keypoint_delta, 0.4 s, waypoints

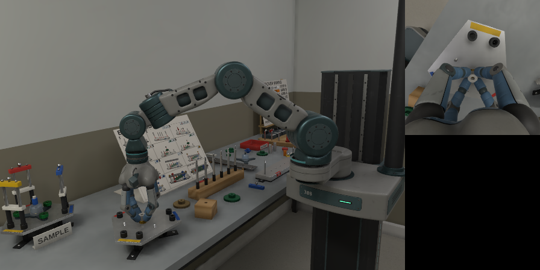R -189 410 836, 0 100 0, -76 0 65, 17, tips 0 -18 157, 18 0 157, 0 18 157, -18 0 157. Base. Camera 492, -1 22 98, 100 4 0

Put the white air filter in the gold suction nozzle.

R500500500511500490488500510t500491500i509500500m500509500r491500500 B500500500
